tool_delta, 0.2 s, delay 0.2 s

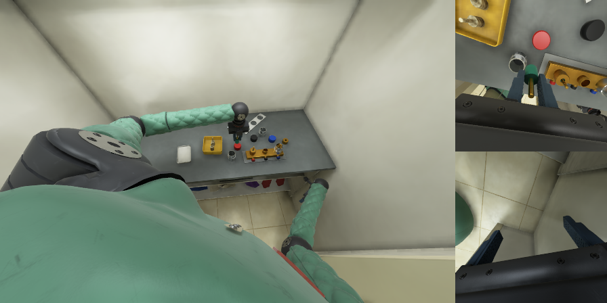R 571 1100 351, 0 100 0, 78 0 62, 110. L 57 709 575, 0 100 -1, 99 0 14, 23. Base. Head 34 55. Camera 1677, 0 83 56, 100 0 0

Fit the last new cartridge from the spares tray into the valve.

R500500500 L478604502500500500477 B500500500
